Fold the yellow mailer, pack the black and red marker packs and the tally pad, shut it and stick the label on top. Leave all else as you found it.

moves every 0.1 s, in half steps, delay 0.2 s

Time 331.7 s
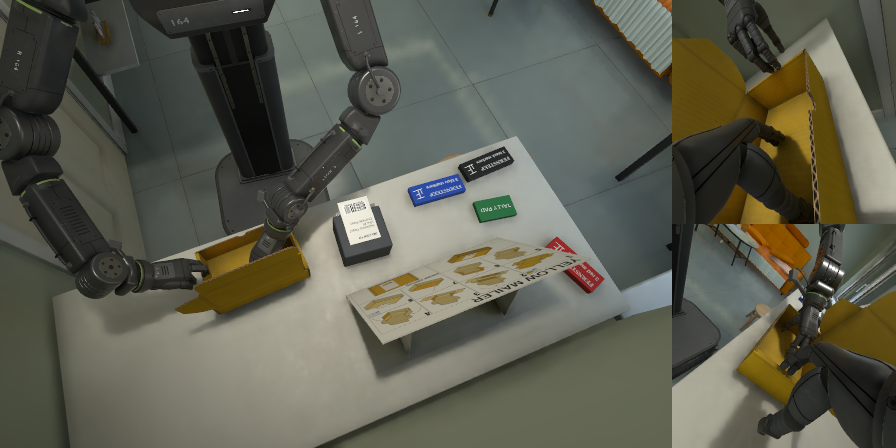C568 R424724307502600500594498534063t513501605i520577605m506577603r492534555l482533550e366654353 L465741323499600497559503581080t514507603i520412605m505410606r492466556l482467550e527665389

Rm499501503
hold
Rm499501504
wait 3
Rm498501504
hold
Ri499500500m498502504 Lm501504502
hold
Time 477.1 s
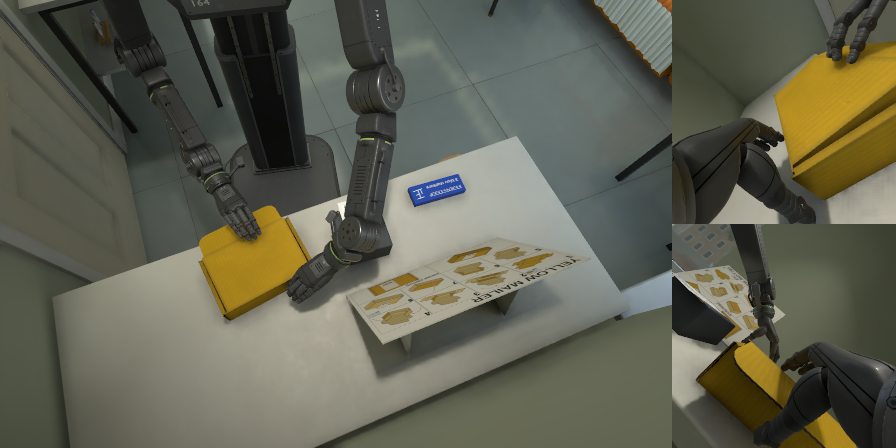C568 R457726340538575446545434439079t513492604i517577607m503590605r489590602l477588586e388683433 L492731308484599497581515557080t512510603i518412605m503410605r489410602l476412586e528662388

R500490504516500510500
Ri500502500
Ri501502499
Ri501502499
R500498500i501502499
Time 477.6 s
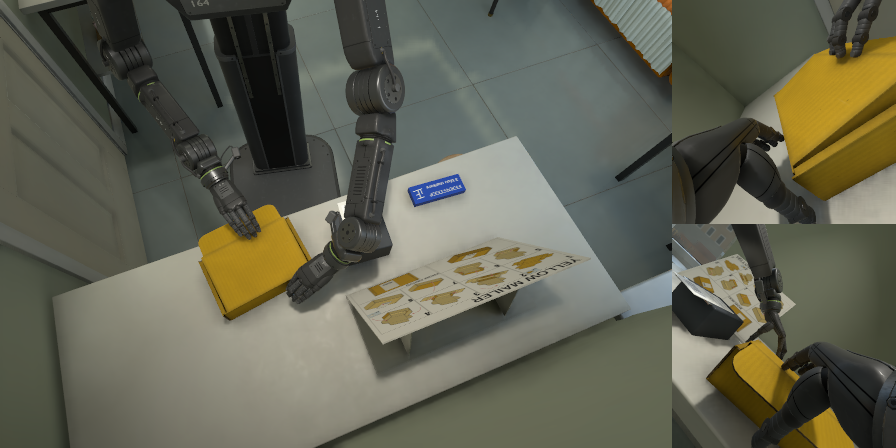C568 R457724341533584457549445432081t513489603i517580607m503590605r489590602l477588586e383683431 L492731308484599497581515557080t512510603i518412605m503410605r489410602l476412586e528662388

Ri500501500
Ri500499501
hold
Ri500499500
Ri500500499
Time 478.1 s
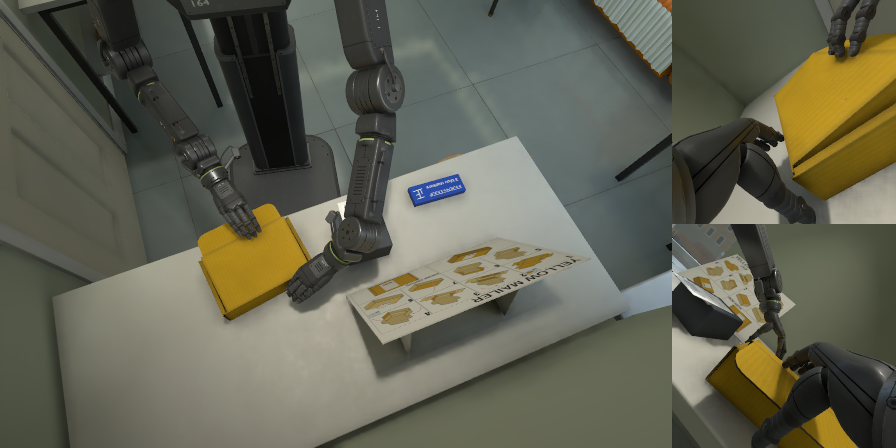C568 R457724341533584456549445432081t513489603i518582606m503590605r489590602l477588586e383683431 L492731308484599497581515557080t512510603i518412605m503410605r489410602l476412586e528662388

Ri500502499
hold
Ri499501500
Ri499499500
hold
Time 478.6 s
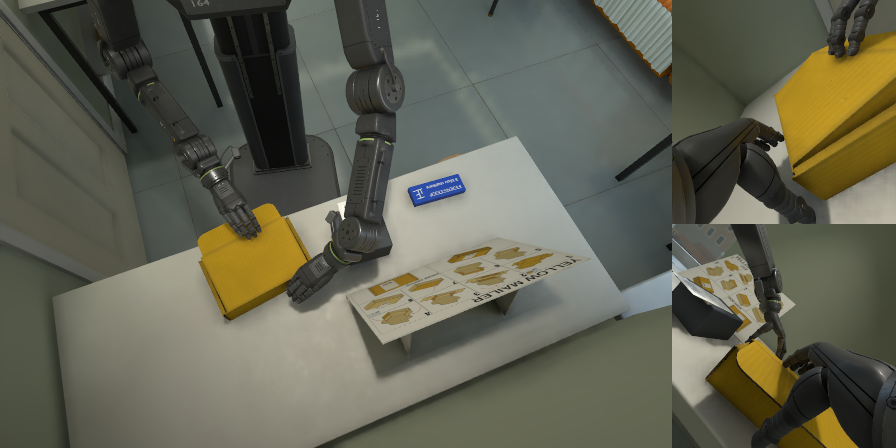C568 R457724341533584456549445432081t513489603i517584605m503590605r489590602l477588586e383683431 L492731308484599497581515557080t512510603i518412605m503410605r489410602l476412586e528662388

Ri500498500
Ri500496501
Ri500495502
Ri500495502
Ri500497500
Ri500499500
Ri500501499
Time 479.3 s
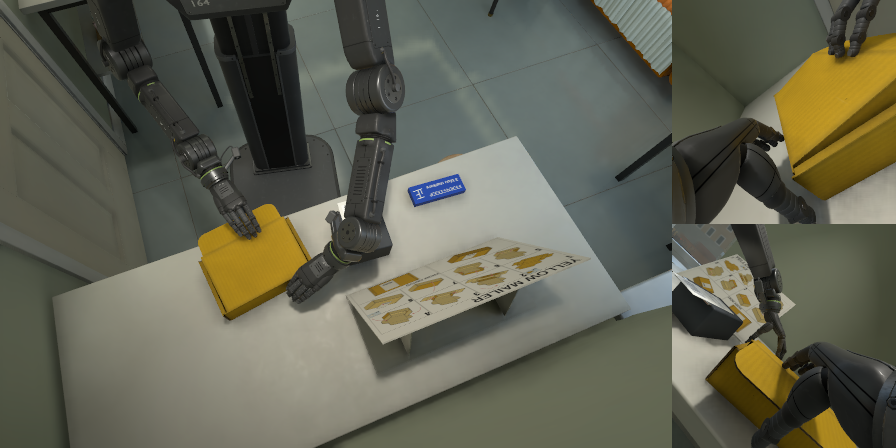C568 R457724341533584456549445432081t513489603i517581607m503590605r489590602l477588586e383683431 L492731308484599497581515557080t512510603i518412605m503410605r489410602l476412586e528662388

hold
hold
hold
Ri500498501
hold
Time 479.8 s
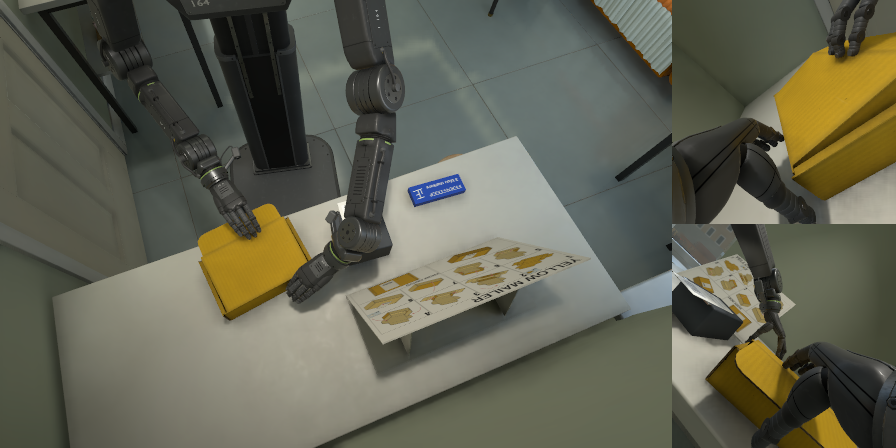C568 R457724341533584456549445432081t513489603i517582606m503590605r489590602l477588586e383683431 L492731308484599497581515557080t512510603i518412605m503410605r489410602l476412586e528662388

Ri500497501
hold
hold
hold
Ri500499500
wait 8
R499490503 L498498510502498499500
R499480503500498500500 L496498515
R497474504 L496498515
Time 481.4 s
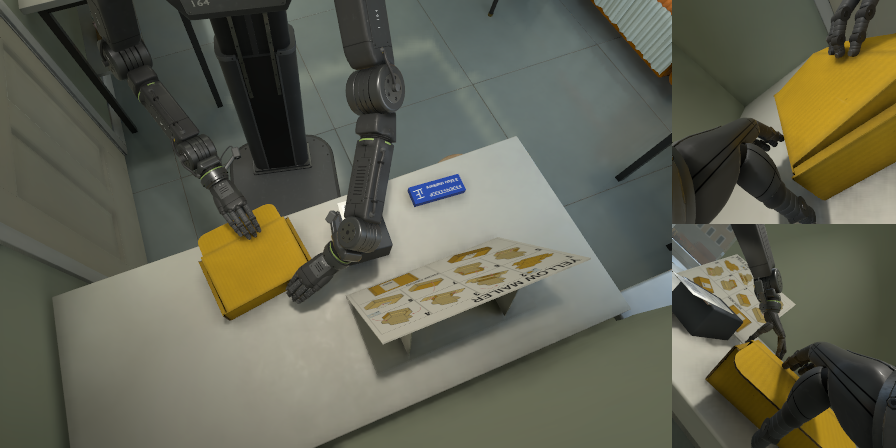C568 R457724341533584456549445432081t513489603i517581606m503590605r489590602l477588586e383683431 L492731308484599497581515557080t512510603i518412605m503410605r489410602l476412586e528662388

R499472503 L496498511
R501480497500498500500i499499500
R505488493
R509496487 Li500498499
R510500484
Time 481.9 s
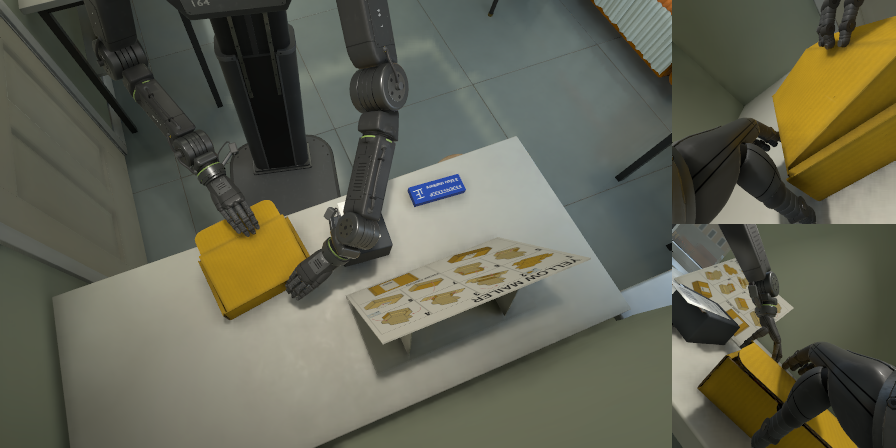C568 R457719341534584457550445433081t513489603i517581606m503590605r489590602l477588586e381682429 L491731310484599497580515558080t512510603i518412605m503410605r489410602l476412586e530663390

R513498478
R517496471i501500500 Li500497499
R521494467 Li500496498
R522490464
R521488462 Li501497499
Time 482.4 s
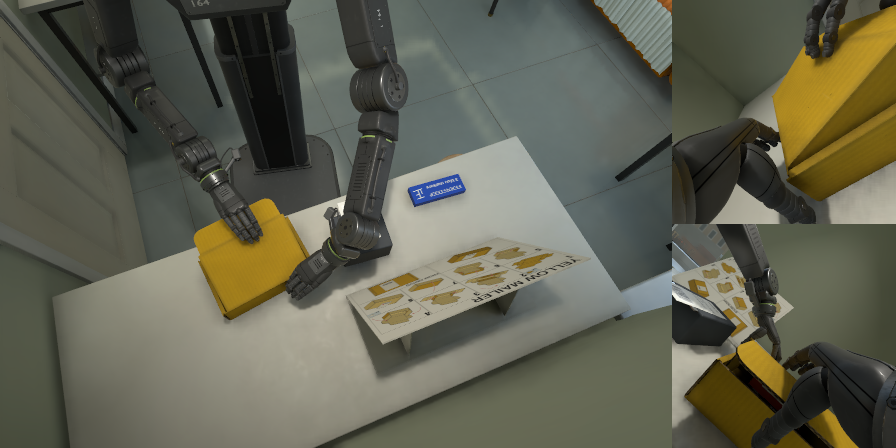C568 R460719335534584457550445433081t513488603i517581606m503590605r489590602l477588586e383683424 L491731310484599497580515558080t512510603i516412604m503410605r489410602l476412586e530663390

R523488461t500503501 Li503496499
R525492461 Li503496499
R523494461t500505502i500494502
R517496471t499506502i500493502 Li504497499
hold
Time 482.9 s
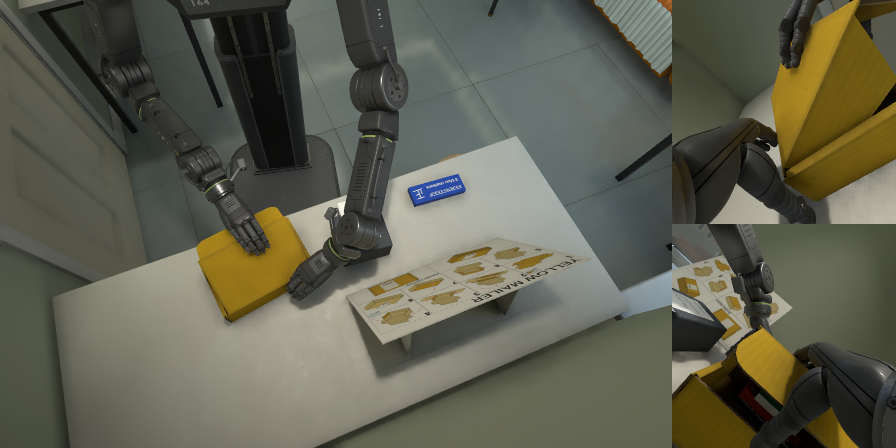C568 R465716327534583457550445433081t513486602i518586605m503590605r489590602l477588586e387683416 L492731310484599497580514559080t512510603i514411604m503410605r489410602l476412586e530663390

Rt500508503i500493502l499500500 Li505497499
Rt500509503i500493502 Li506497499
hold
Rt500511504 Li507496499
Rt500512504 Li508496499
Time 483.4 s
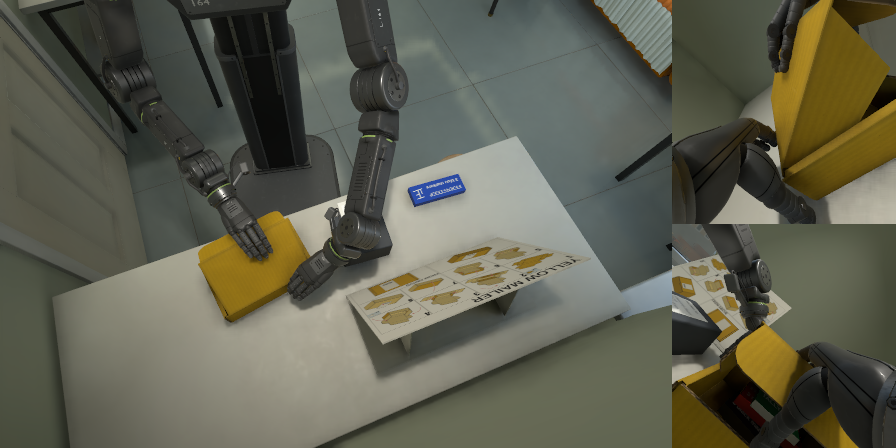C568 R465715326534583456550445433081t513485602i518585605m503590605r489590602l476587586e388683414 L492731310484599498579514559080t512510603i514412604m503410605r489410602l476412586e530663390

Rt500513504
Rt500514504l500501499 Li508497499
Rt500514504i500493501 Li509497499
Rl500502499 Li509497499
Rl499502499 Li510497499
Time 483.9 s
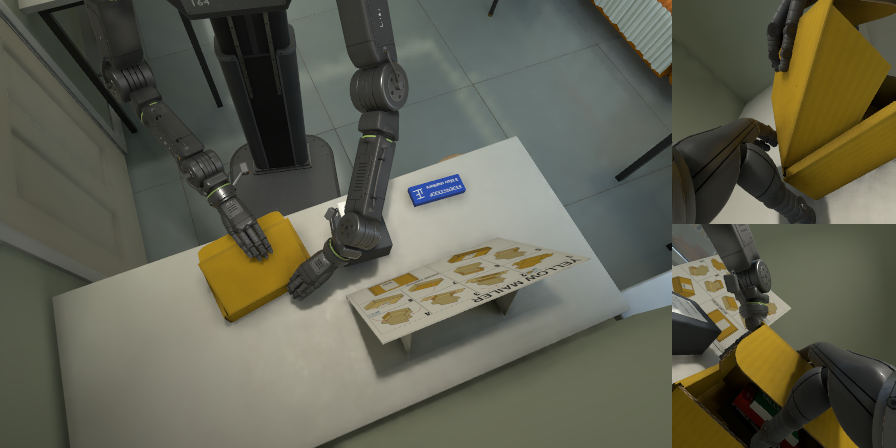C568 R465715325534583456550444433081t513488603i518585606m503590605r489590602l477587586e388683414 L492731310484599498579514559080t512510603i516411604m503410605r489410602l476412586e530663390

Rt500511503i500493502l499502499
Ri500492502
Li509498499
Ri499491502l500499501 Li508499499
Ri499491502 Li508500500
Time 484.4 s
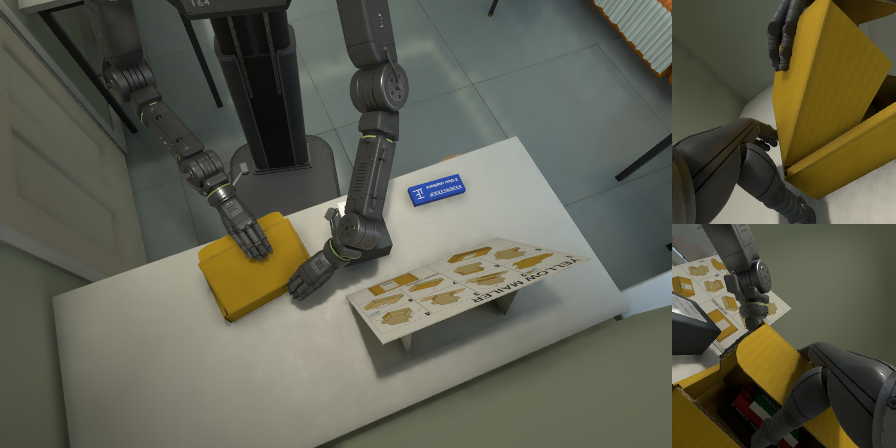C568 R465715325534583456550444433081t513489603i518585605m503590605r489590602l476590585e388683414 L492731309484599497579514559080t512510603i517412604m503410605r489410602l476412586e530663390

Rt499512503 Li508502500
Rl500499501
Ri500491502 Li507504501
Li507505502
Ri500491502l500499501 Li507506502
Li507506502
Rt500509502
hold
Li506505501
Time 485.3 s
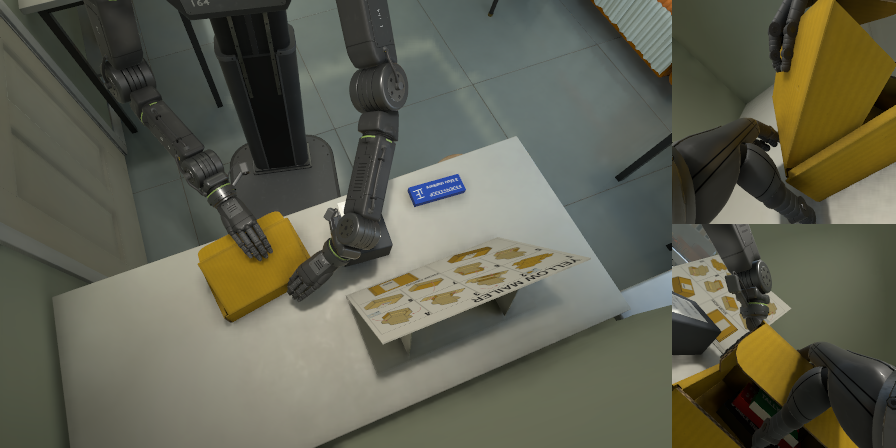C568 R465715325534583456550444433081t513491603i517584605m503590605r489590602l476588586e388684414 L491731309484599497579515559080t512510603i518416606m503410605r489410602l476412586e530663390

hold
hold
Rt500507502
Rt499506501
Rt499505501
Rt499505501
Rt499503500 Li505505501
hold
Rt500502500
Li505505501
hold
Li505506501
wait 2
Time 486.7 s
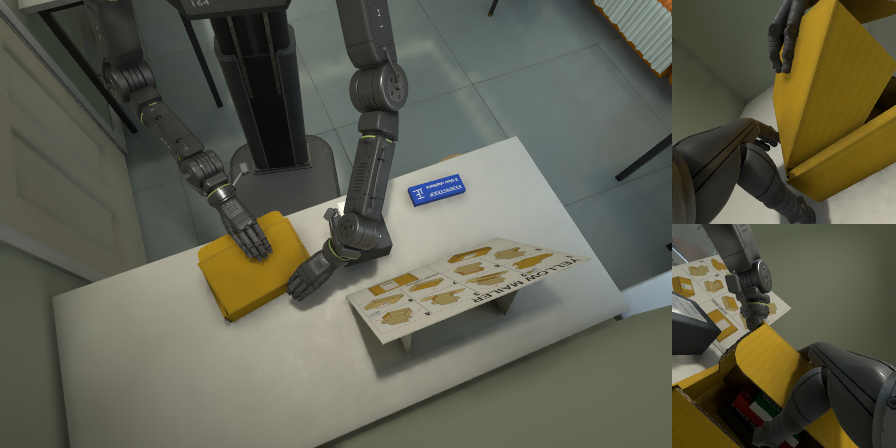C568 R465715325534583456550444433081t513492603i517583606m503590605r489590602l476588586e388684414 L491731309484599497579515559080t512510603i518418606m503410605r489410602l476412586e530663390

hold
Li504505501
Li504506501
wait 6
Rt499502501l500500499
hold
hold
Rt499504501l500499501 Li503506501
Rl500500501
Rt499503500
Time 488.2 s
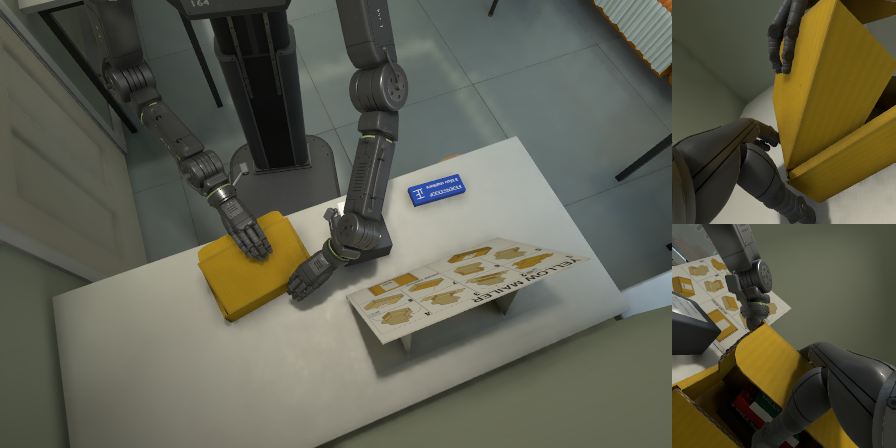C568 R465715325534583456550444433081t513490603i517583606m503590605r489590602l476588585e388684414 L491731309484599497579515559080t512510603i518419606m503410605r489410602l476412586e530663390

hold
hold
hold
hold
hold
Rt500501500l500501500
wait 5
Rt499501501
hold
hold
R499500503508498507500t499504501 L499500507500500500500
R495494507515496512500 L500500504500498500500i504505501
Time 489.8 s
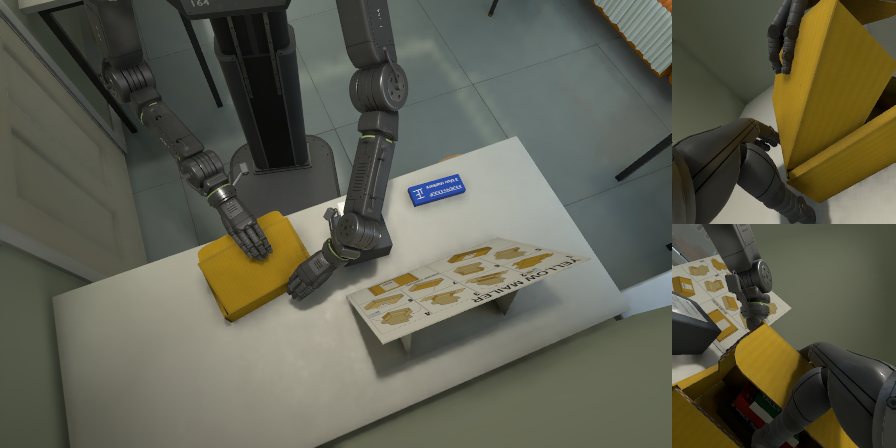C568 R465715325534583456550444433081t513490602i517583606m503590605r489590602l476588586e388683414 L491731309484599497579515559080t512510603i517419606m503410605r489410602l476412586e530663390

R495488507523496520500l500501499
R496486506531498525500 L500500504i503504501
R498486505534498528500
R500488504534500528500
R502492504527500522500t498502501l499503498
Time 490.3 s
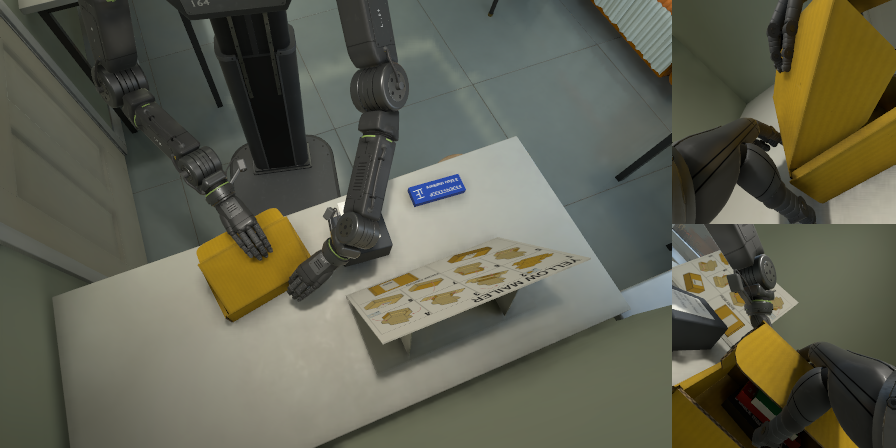C568 R464714326526591469556459428081t513492603i517587605m503590605r489590602l477587586e385681406 L491731309484599497578515560080t512510603i520422607m503410605r489410602l476412586e530664390

Li501502500
Rl499502499 Li500501500
Rt499505501m501496501
R499506503504498504500t500505501i501484504r501499501 Li499501500
Rm501495501
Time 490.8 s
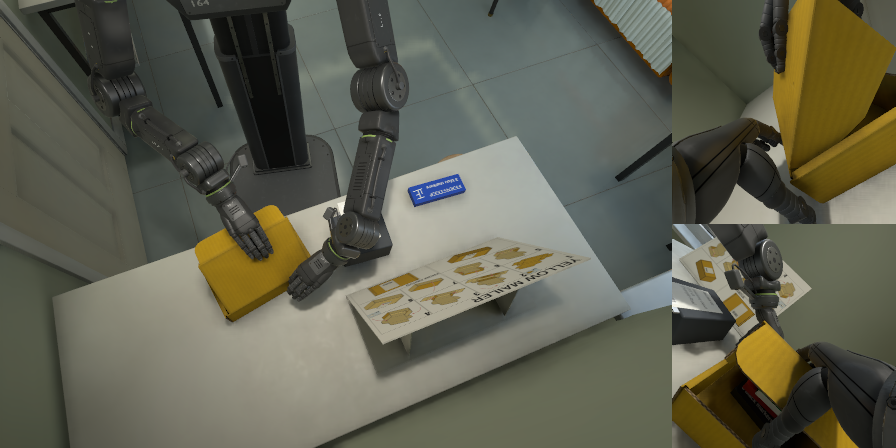C568 R464712327516597480559475423081t512489602i517592603m503593605r489591602l477587586e386680401 L491731309484599497579515560080t513510603i520422607m503410605r489410602l476412586e530664390

Rm501494501 Li499500500
hold
Rm500493501
Rr500498500
Rm500492501
Ri501484504
Rm501492501
Rm501491501
hold
hold
Ri501484504m500490502r500498501 Li500499500
hold
Rm500489502
hold
Li500501500
Ri502484504m501488502
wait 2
Rm500487502
Ri501484504
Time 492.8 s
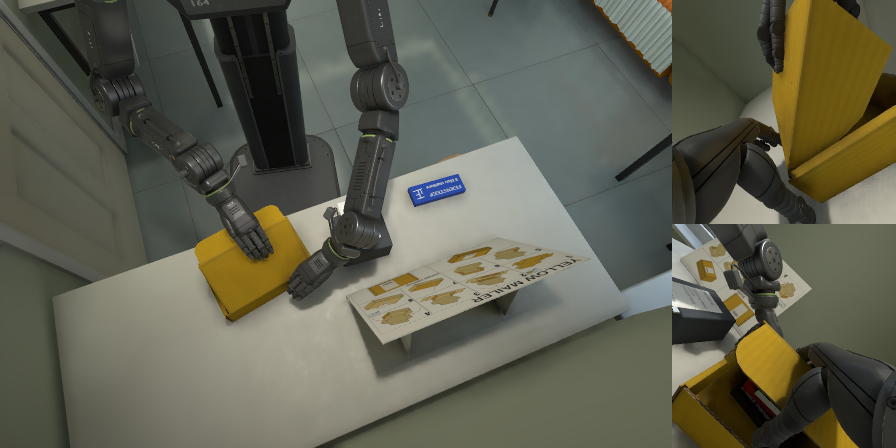C568 R464711327516597480559475424081t513491603i518591603m504591605r489590602l476588586e386680401 L491731310484599497579515560080t513510603i517421606m503410605r489410602l476412586e530664390

hold
hold
Rm501486501
hold
Rt498503500r501499500
hold
Rm500485502
Rt498502501
hold
Rr500499500
hold
Rt498505501m500484502 Li501500500
Rr499499501
Rm500484501
hold
Rm501483501
Rr500499500 Li500499500
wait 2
Ri500484504m500483501
Li500499500
hold
Rm501482501 Li500499500
Rr501499500 Li500499499
Li500499499
Li500499500
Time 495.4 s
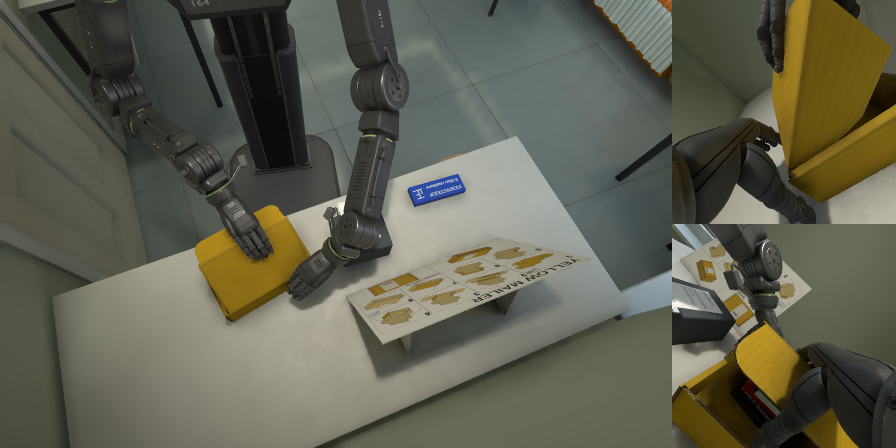C568 R464711327516597480560474424081t513491603i517591603m503590605r489590602l476588586e386680401 L491731310484599497579515560080t513510603i517419606m503410605r489410602l476412586e530664390

Ri501485504 Li500497500
Rt499503500 Li500494499
Li500494498
Rm501481501
hold
hold
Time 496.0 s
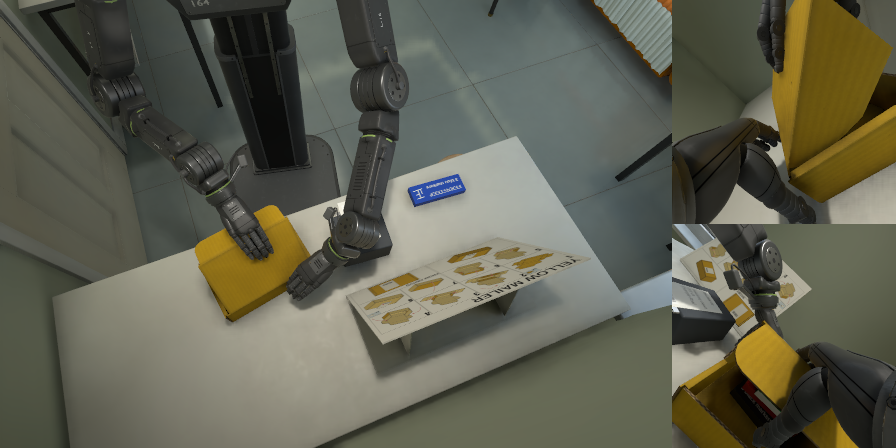C568 R464711327516597480560474424081t513492603i518591603m503590605r490590602l476588586e386680401 L491731310484599497579515560080t513510603i517412604m503410605r489410602l476412586e530664390

Rr499500500
hold
Rm500481501
hold
Rt497502500i501485504
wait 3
Rm501480501
hold
hold
Rt498501500
R497506508i502485504
R493504517503498501500
R486498525500496500500
R480494532496496497500
R479490533496496496500i500486503
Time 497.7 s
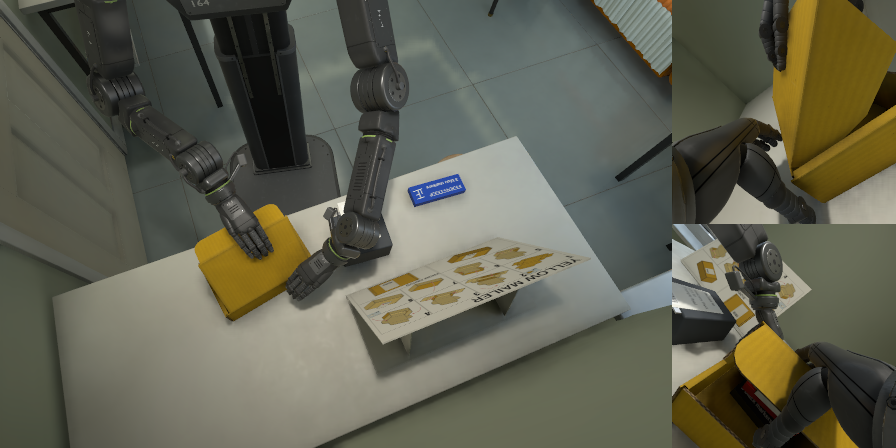C568 R464711328517596479560473424081t513492602i519590604m504589605r489590602l476588586e384680403 L491731310484599497579515560080t512510603i517411604m503410605r489410602l476412586e530664390

R479488533494498496500
R480486532493500495500m499486500
R480484532493500495500m499489500
R481484530495500494500i499493502m499492500
R488488520i499493501m500495499
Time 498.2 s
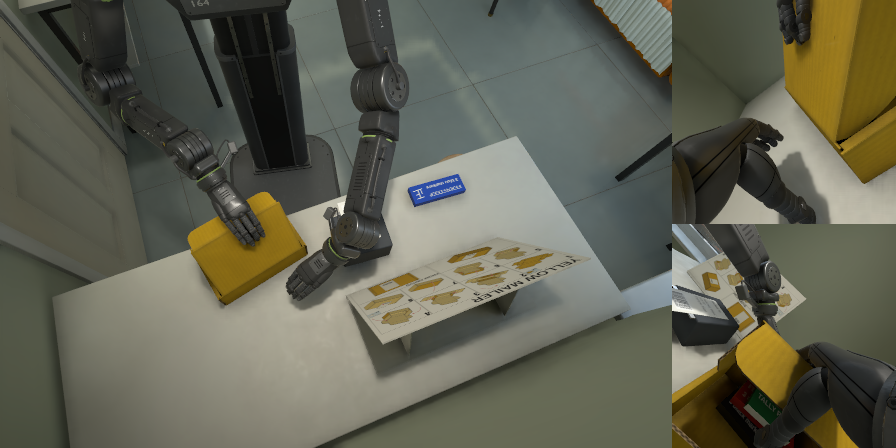C568 R459708335522594474559466427076t512492602i519581606m504580607r489590602l476588586e378680410 L491731310484599497579515560080t512510603i517411604m503410605r489410602l476412586e530664390

Ri499495501m500498500
Rt500501500i499497500m500501499
Rm500503500
Rt501501501i499498500m500504500
R499500503498500501500m500507499
Ri500498500m500507499
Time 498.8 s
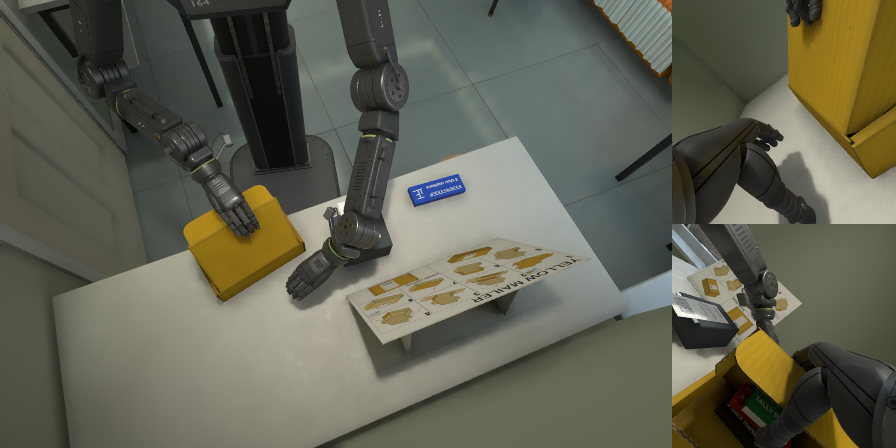C568 R458707337524593473559464428075t512493602i518580606m503580606r489590602l476588586e375679413 L491731310484599497579515560080t512510603i517411604m503410605r489410602l476412586e530664390

Rm500506499
R501498502t501501500
Ri500497501
hold
hold
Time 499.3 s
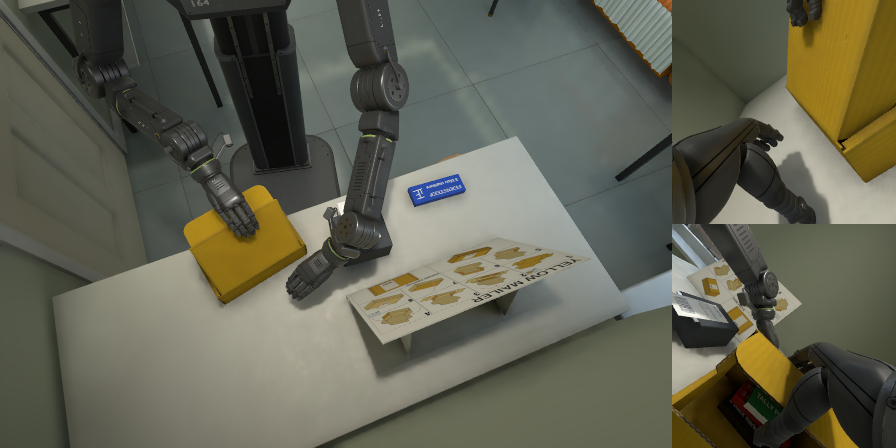C568 R458707337523593472559464428079t513493603i517580606m503589605r489590602l476588586e375679413 L491731310484599497579515560080t512510603i517411604m503410605r489410602l476412586e530664390

Ri500499500
hold
Ri500500499
hold
Ri500499501
Ri500498501
Ri500503500
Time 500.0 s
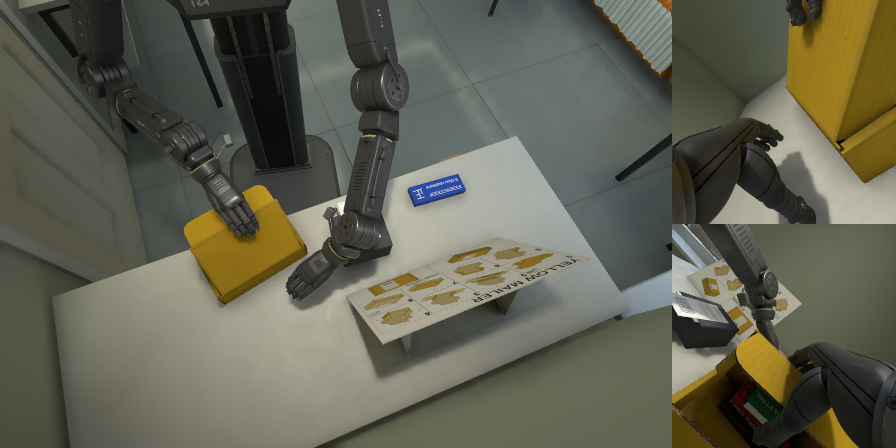C568 R458707337523593472559464428079t514494603i517581606m503590605r489590602l476588586e376679413 L491731310484599497579515560080t512510603i517411604m503410605r489410602l476412586e530664390

Rt499500500i500507498
Ri500508498
hold
hold
hold
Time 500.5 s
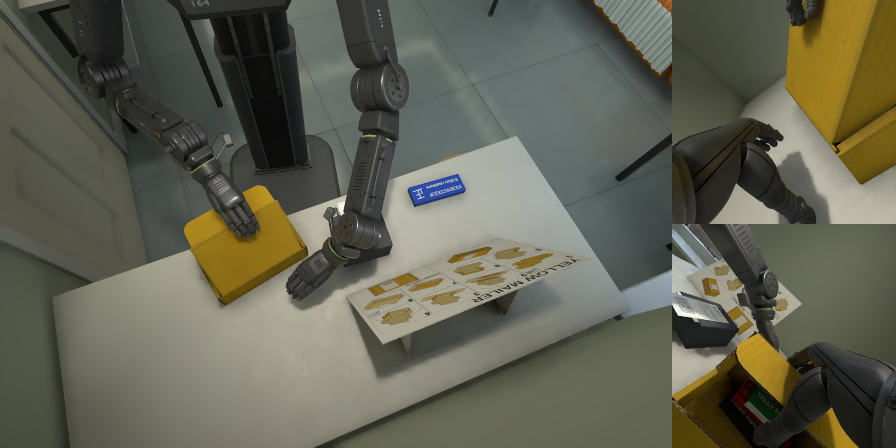C568 R458707337523593472559464428081t513494603i517586605m503590605r489590602l476588586e376679413 L491731310484599497579515560080t512510603i517411604m503410605r489410602l476412586e530664390

hold
hold
hold
hold
hold
hold
hold
hold
hold
Rt501500500
hold
hold
hold
hold
Rt499500500
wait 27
R508500489
R517502476
R524502468
R525502465
R524502468
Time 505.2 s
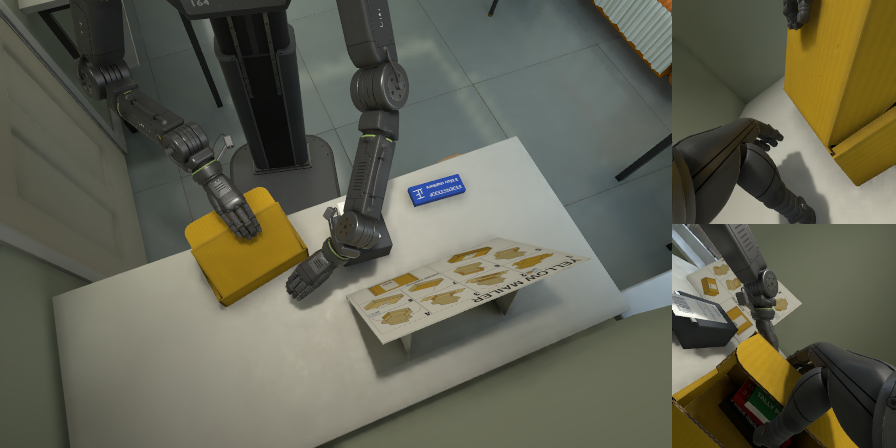C568 R459707335523593472559464428081t513493603i517589604m503590605r489590602l476588586e378680410 L491731310484599497579515560080t512510603i517411604m503410605r489410602l476412586e530664390

R522502469
R516500478
hold
hold
hold
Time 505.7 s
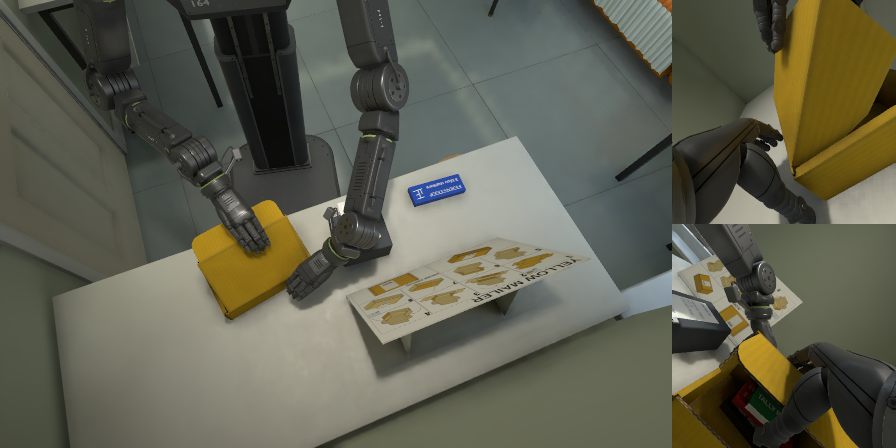C568 R464708328523593472559464428081t513493603i517589604m503590605r489590602l476588586e382680405 L491731310484599497579515560080t512510603i517411604m503410605r489410602l476412586e530664390

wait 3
Rt500496500
Rt500495500i500503499m500501500
Rt498489497i500510495m500507497r501504498l500501499
Rt500486492i500514492m500514492r501509495l500506496
Rt503483488i500517487m500515490r500517489l499510493 Li501500500
Rt501488490i500514490m500513490r500516488l498515486
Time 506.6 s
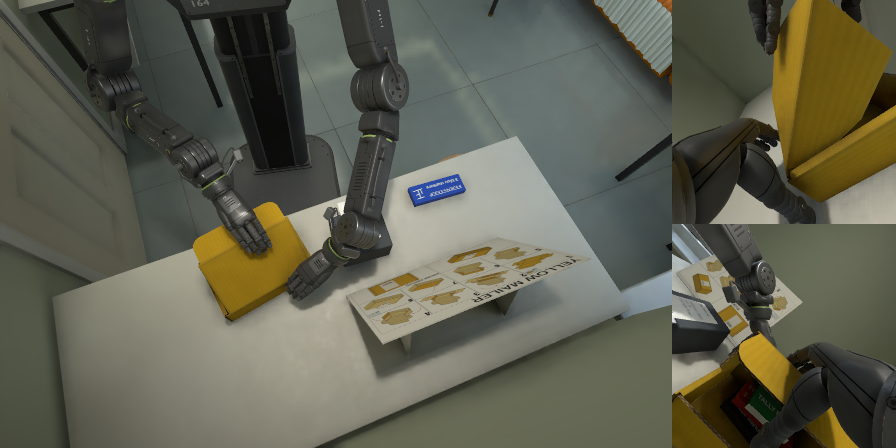C568 R464708328523593472559464428081t512481600i517596601m503597602r490594600l476589585e383680405 L491731310484599497579515560080t512510603i517411604m503410605r489410602l476412586e530664390

Rt501494494i500509492m500508493
Rt500497497i500503496r500505496 Li501500500
Rt499499498
Rt497500498r500501499 Li501501500
Rl499503497 Li501503501
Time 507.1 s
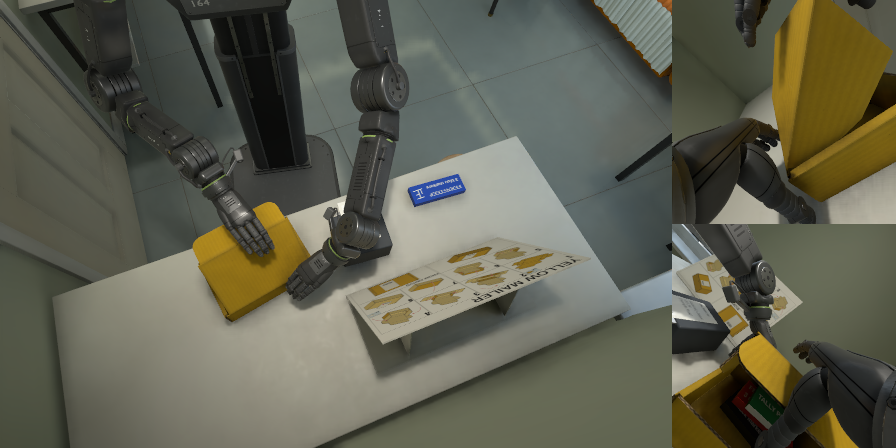C568 R464708328523593472559464428081t515468589i517610590m503610591r489610588l475602574e383680405 L491731310484599497579515560080t512510603i518411604m503410605r489410602l476412586e530664390

Rt497500499 Li501505502
Rl499503496 Li500506502
Rt500500499
Rt501499500l500501499 Li500504501
Li500503501
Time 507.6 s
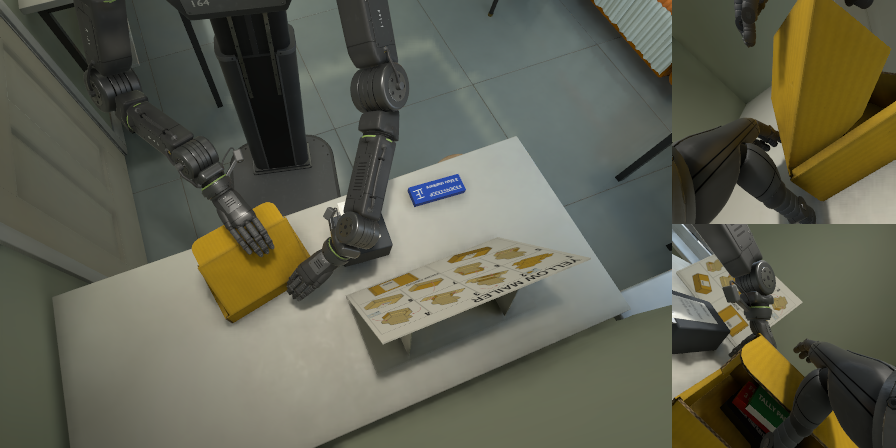C568 R464708328523593472559464428081t512469588i517610590m503610591r489611587l474605570e383680405 L491731310484599497579515560080t512510603i518416605m503410605r489410602l476412586e530664390

Li500503501
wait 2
Rt500500499
Li501500500
hold
Li501499499
hold
Rt501500500
